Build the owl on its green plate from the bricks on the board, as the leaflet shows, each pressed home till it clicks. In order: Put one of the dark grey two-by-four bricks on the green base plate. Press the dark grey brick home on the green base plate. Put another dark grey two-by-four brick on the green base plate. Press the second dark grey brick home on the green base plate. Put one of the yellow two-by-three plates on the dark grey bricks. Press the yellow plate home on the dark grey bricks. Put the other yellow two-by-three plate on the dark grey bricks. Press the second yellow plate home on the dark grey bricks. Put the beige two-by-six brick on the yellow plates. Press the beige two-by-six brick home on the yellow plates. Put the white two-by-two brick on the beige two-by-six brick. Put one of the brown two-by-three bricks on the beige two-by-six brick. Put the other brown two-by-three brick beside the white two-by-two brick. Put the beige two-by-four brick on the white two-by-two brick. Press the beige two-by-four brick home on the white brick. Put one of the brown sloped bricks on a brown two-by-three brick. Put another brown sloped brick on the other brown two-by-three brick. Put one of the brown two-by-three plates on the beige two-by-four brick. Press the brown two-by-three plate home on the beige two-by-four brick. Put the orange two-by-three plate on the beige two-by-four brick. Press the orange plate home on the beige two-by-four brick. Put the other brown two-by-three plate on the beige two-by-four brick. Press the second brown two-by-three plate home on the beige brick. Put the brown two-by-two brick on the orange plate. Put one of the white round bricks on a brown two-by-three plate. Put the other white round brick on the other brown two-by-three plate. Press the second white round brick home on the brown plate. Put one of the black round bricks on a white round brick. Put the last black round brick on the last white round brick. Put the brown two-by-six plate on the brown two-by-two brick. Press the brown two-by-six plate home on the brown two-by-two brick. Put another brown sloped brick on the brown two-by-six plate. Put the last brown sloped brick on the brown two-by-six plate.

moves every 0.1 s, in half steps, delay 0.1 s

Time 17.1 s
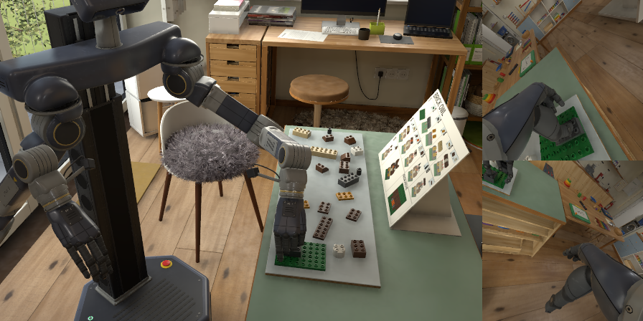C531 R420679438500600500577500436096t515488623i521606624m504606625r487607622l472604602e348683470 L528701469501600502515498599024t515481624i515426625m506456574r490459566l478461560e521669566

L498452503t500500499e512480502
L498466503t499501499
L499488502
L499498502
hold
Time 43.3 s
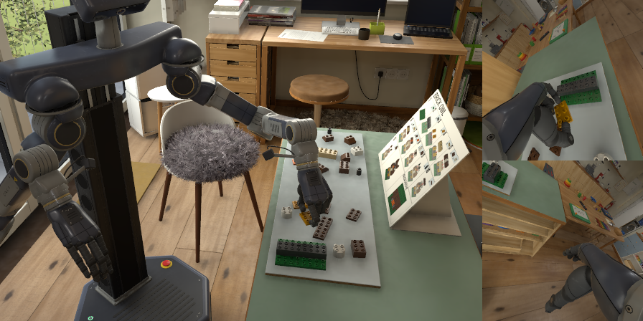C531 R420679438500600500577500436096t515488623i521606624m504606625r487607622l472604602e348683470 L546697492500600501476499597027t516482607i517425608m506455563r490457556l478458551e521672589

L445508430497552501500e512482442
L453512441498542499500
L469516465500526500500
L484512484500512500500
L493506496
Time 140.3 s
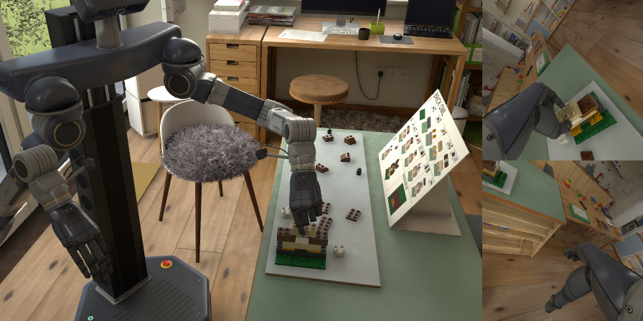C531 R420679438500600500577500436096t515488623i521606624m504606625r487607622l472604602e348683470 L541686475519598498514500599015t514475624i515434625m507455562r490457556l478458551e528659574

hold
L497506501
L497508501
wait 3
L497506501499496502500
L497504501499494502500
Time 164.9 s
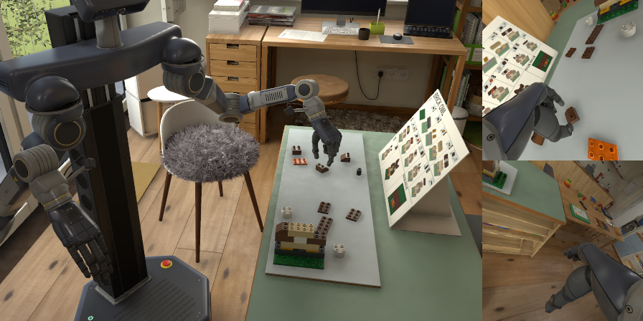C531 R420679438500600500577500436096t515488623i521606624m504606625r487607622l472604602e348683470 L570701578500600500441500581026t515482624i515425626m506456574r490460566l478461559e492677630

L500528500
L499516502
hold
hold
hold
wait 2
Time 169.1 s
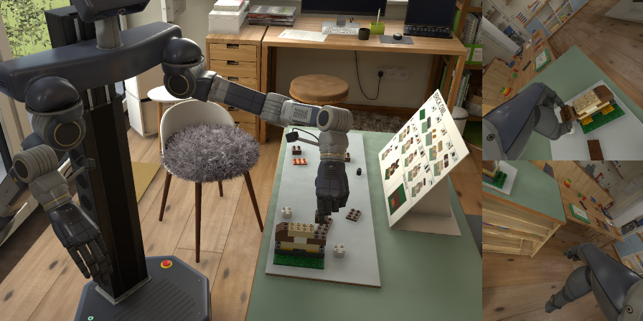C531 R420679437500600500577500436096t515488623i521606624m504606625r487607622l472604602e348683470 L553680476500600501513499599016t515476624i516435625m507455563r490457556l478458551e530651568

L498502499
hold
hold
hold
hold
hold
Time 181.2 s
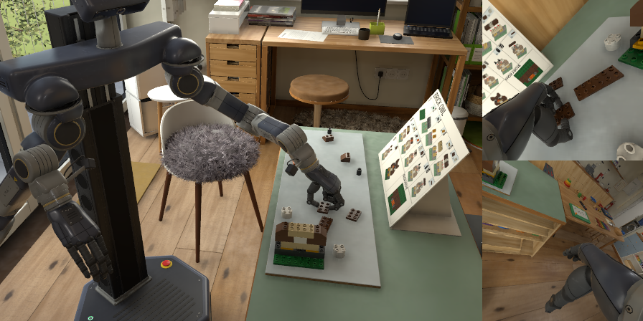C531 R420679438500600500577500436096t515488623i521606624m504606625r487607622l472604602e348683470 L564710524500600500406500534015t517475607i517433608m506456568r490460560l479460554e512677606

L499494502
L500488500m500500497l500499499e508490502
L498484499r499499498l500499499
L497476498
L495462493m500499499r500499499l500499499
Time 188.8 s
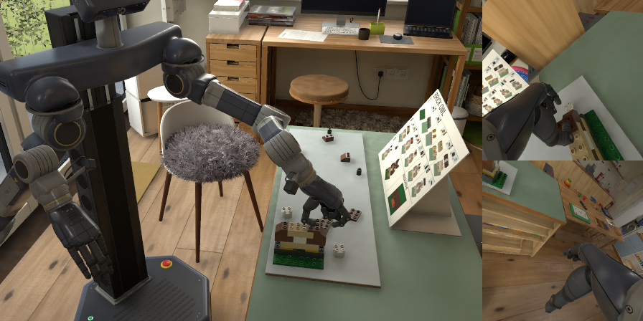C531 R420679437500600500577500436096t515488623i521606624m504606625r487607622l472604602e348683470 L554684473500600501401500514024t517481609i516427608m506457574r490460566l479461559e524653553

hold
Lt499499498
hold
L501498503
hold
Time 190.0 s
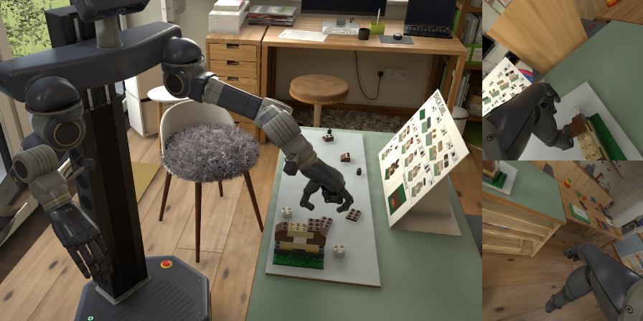C531 R420679438500600500577500436096t515488623i521606624m504606625r487607622l472604602e348683470 L554671473500600500401500514034t515487611i515419613m506457574r490460566l479461559e525646551

L499440568
L500462594499498502500
L499482612499496502500
L499494621500496500500e521506601
L499498621502496501500e521476622
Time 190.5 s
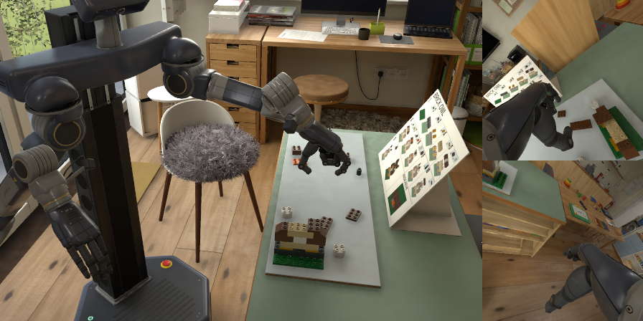C531 R420679438500600500577500436096t515488623i521606624m504606625r487607622l472604602e348683470 L553657493500600499401501512037t515489613i515418613m506457574r490460566l479461559e530644564

L498500623502496501500e512454635
L498500623502496501500e497442640
L496500622501496503500e481438641
L497500620501496503500e462438637
L497500620501494503500e450466626
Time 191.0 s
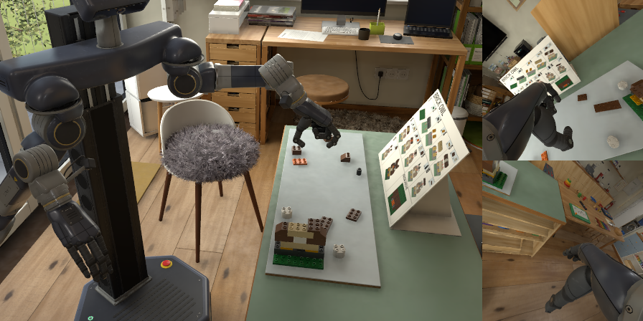C531 R420679438500600500577500436096t515488623i521606624m504606625r487607622l472604602e348683470 L553657526501600500400501508037t515489613i515418613m506457574r490460566l479461559e531632602

L497498620e442504612
L498500618500496500500e434524601
L498500618500494500500e426526591
L498500618e415526586
L496504617500496500500e410534575
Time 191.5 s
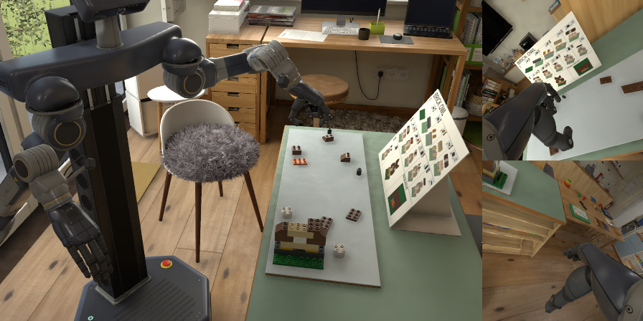C531 R420679438500600500577500436096t515488623i521606624m504606625r487607622l472604602e348683470 L552657559500600500400500503037t515489613i515418613m506457574r490460566l479461559e513632633

L496520613500494500500e409558559
L498538602e413568541
L497568579502496501500
L498596552e432604499
L500606525501496498500e447638463
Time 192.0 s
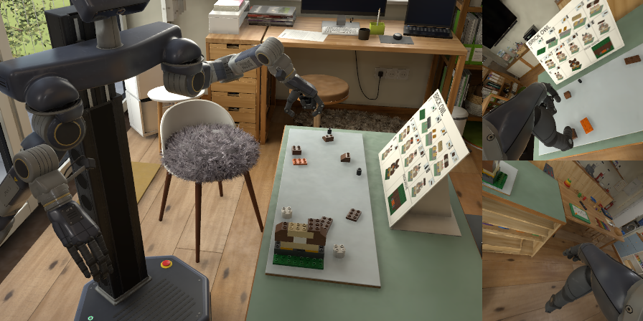C531 R420679438500600500577500436096t515488623i521606624m504606625r487607622l472604602e348683470 L552666588500600500400500499037t515489613i515418613m506457574r490460566l479461559e488648648

L499608506501496498500e450650433
L498600499e450650405
L498590499500498500500e446638380
L498574499e453606384
L498554499e463566411
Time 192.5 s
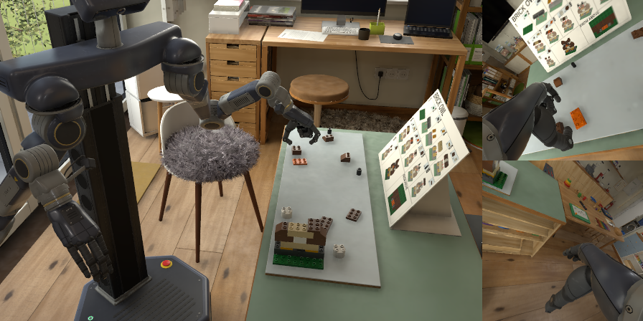C531 R420679438500600500577500436096t515488623i521606624m504606625r487607622l472604602e348683470 L552694591500600499400500497037t515489613i515418613m506457574r490460566l479461559e473688627

L497532501e478536442
L499512502e491516467
L499502502e499508481
Le501506487
hold
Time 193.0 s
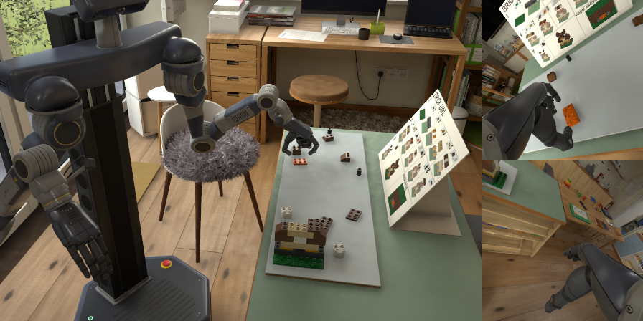C531 R420679438500600500577500436096t515488623i521606624m504606625r487607622l472604602e348683470 L552703591500600500400500496037t515489613i515418613m506457574r490460566l479461559e468698612

hold
hold
L498502499
L499518497e489514471
L501534498500498500500e481522448
L501534498e478518449
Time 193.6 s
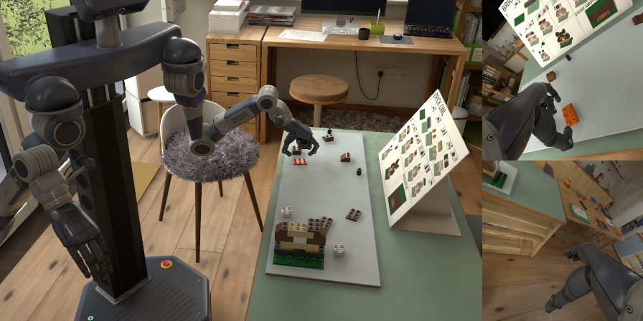C531 R420679438500600500577500436096t515488623i521606624m504606625r487607622l472604602e348683470 L552704590500600500400500496037t515489613i515418613m506457574r490460566l479461559e467699609

L500528500e482512462
L499514502
hold
L499504502
hold
Lt501495495i500504494
Li500505494
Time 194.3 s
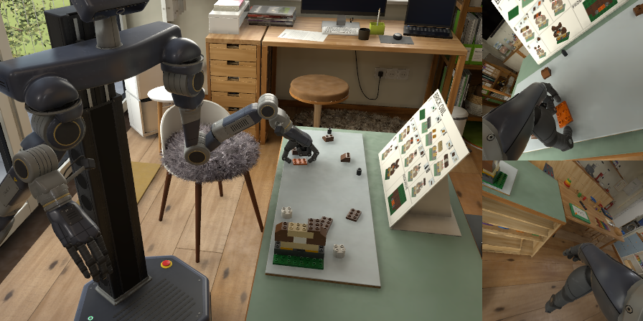C531 R420679438500600500577500436096t515488623i521606624m504606625r487607622l472604602e348683470 L552710590500600500400500495036t515489612i515418613m506457574r490460566l479461559e463702601

Lt501495495i501505496
Lt501496498i501504499
Lt501495499i501505500
Lt501495500i501505500
Lt500499500i500501500
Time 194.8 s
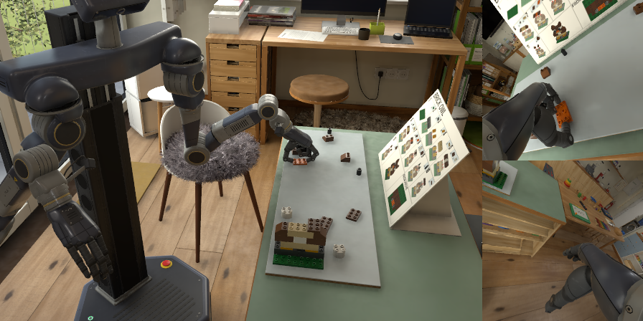C531 R420679438500600500577500436096t515488623i521606624m504606625r487607622l472604602e348683470 L552710590500600500400500495026t516482607i517425608m506457574r490460566l479461559e463702601

Lt500497499i500504499m500500498r500500498l500500499
Lt500495498i501505498m500500497r500500497l501500497
Li501505498m500500497
Li501506498m500500497r500500497l501499497
Lm500500497r500500497
Lm500500497l500500498
L499498502m500500497r500500497l500500498
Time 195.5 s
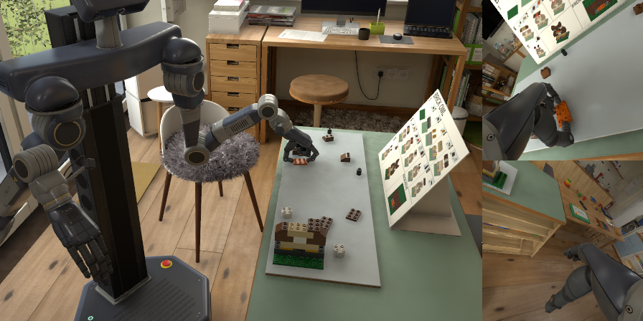C531 R420679438500600500577500436096t515488623i521606624m504606625r487607622l472604602e348683470 L552710590500600500400500495026t517481607i517424608m506457570r491460562l479460555e463702601

L499496502
L499492502m500500497r500499497l500499498e505500496
L499488502e507500495
L498482499m500500497r499499498l500499498e511498501
L498470492500504500500e520496509
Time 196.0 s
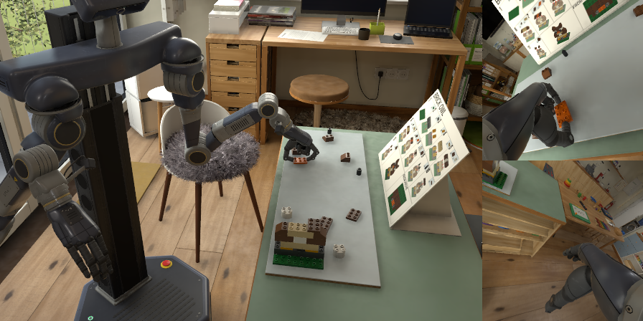C531 R420679438500600500577500436096t515488623i521606624m504606625r487607622l472604602e348683470 L552709590500600500400500496026t517481607i517424608m506457565r491459558l479460552e464702600

L496462479500510500500m500499498r499499499l500499499e529496509
L492460445500522500500e536494509
L488460411500534500500
L485466391500544500500m500499500r500498499
L486470382500552500500
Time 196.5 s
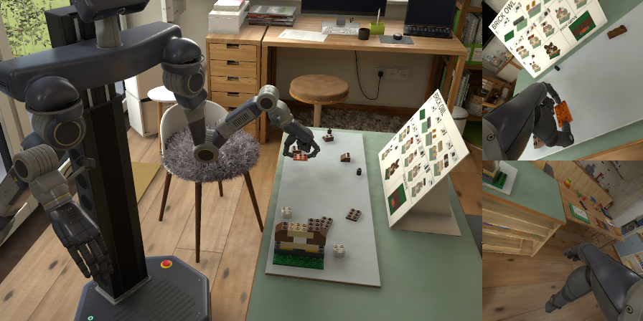C531 R420679438500600500577500436096t515488623i521606624m504606625r487607622l472604602e348683470 L551699578500600500401500512026t517481607i517424608m506456563r490458556l478458551e473701603

L485474379500558500500
L483476378500560500500e573468509
L483474378497562501500
L485474379497564501500
L486474378497566501500
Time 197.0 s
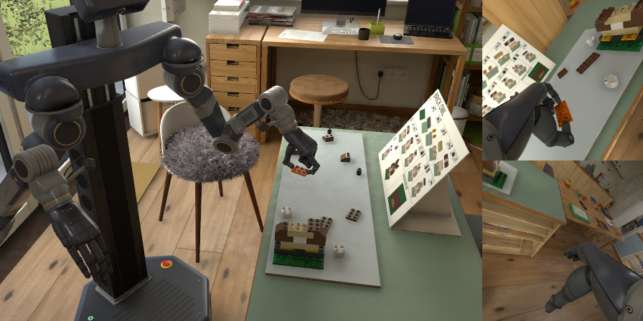C531 R420679438500600500577500436096t515488623i521606624m504606625r487607622l472604602e348683470 L547692544500600501422500562027t517481607i517424608m506455563r490457556l478458551e492693605

L486474378497564501500
L486474378498562499500
L486476378498562499500
L486478378497558501500
L486482378497554501500
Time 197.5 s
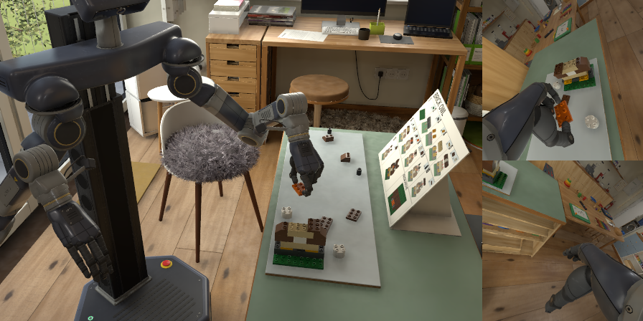C531 R420679438500600500577500436096t515488623i521606624m504606625r487607622l472604602e348683470 L543685510500600501472499596027t517481607i517424608m506455563r490457556l478458551e514679592

L486488382497548501500
L489494393497538501500
L493504423498526499500
L495512456498514499500
L501510482
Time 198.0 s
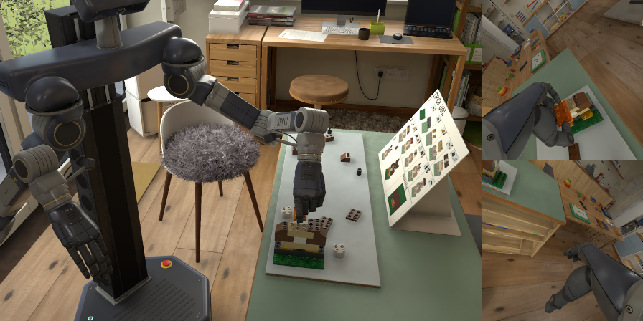C531 R420679437500600500577500436096t515488623i521606624m504606625r487607622l472604602e348683470 L539683480500600501513499599027t517481607i517424608m506455563r490457556l478458551e523666569

L502504497498502499500
L501500503498500499500
hold
L501500503498500499500
hold
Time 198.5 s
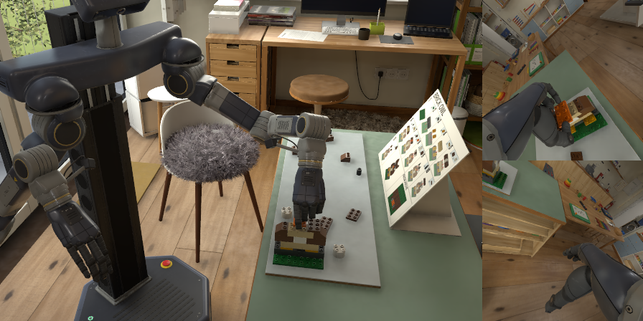C531 R420679438500600500577500436096t515488623i521606624m504606625r487607622l472604602e348683470 L539684477500600501515499599027t517481607i517424608m506455563r490457556l478458551e523666567

hold
hold
L501504503
L503510502
Lt499496499
L501502503
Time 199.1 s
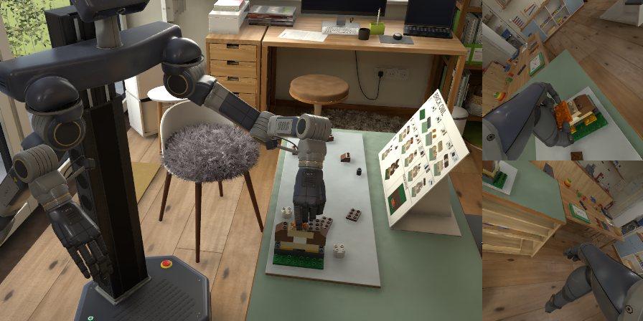C531 R420679438500600500577500436096t515488623i521606624m504606625r487607622l472604602e348683470 L540685477500600500515500599027t517481607i517424608m506455563r490457556l478458551e522667568

hold
hold
hold
L498500503
hold
L500500504
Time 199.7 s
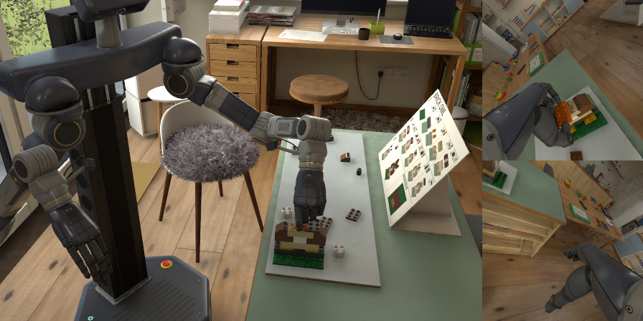C531 R420679438500600500577500436096t515488623i521606624m504606625r487607622l472604602e348683470 L540686477500600500515500599027t516482607i517425608m506455563r490457556l478458551e522667568

L501500503
L499502502
L499504502
L499506502
L499506502
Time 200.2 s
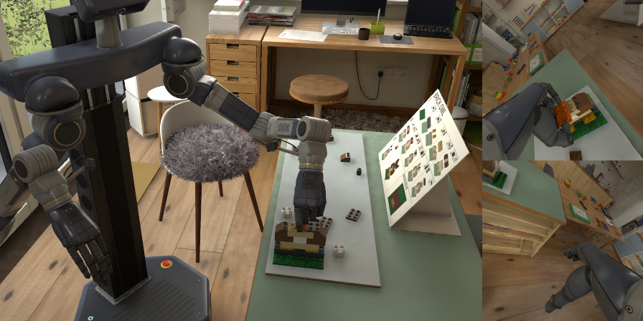C531 R420679438500600500577500436096t515488623i521606624m504606625r487607622l472604602e348683470 L540687477500600500515500599027t516482607i517425608m506455563r490457556l478458551e522667568

L499510502
L501514503
hold
L499510502
hold
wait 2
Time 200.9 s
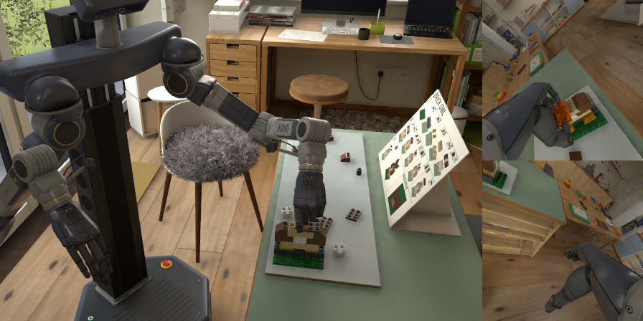C531 R420679438500600500577500436096t515488623i521606624m504606625r487607622l472604602e348683470 L540687477501600499515500599027t516482607i517425607m506455563r490457556l478458551e522668568

L499502502
L499496502
L499494502502498501500
L499494502500496500500
hold
L499498502500498500500
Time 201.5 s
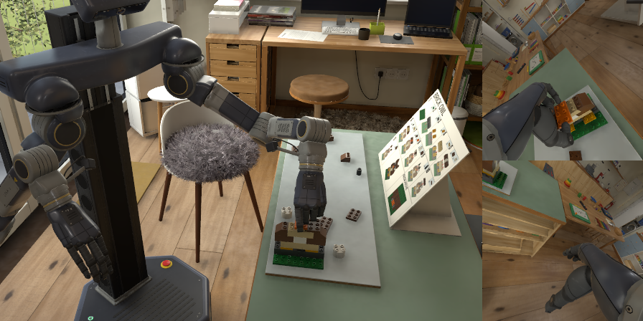C531 R420679437500600500577500436096t515488623i521606624m504606625r487607622l472604602e348683470 L540687477500600500514500599027t516482607i517425607m506455563r490457556l478458551e522667568

L500502500
hold
L499504502
L499506502
L499508502
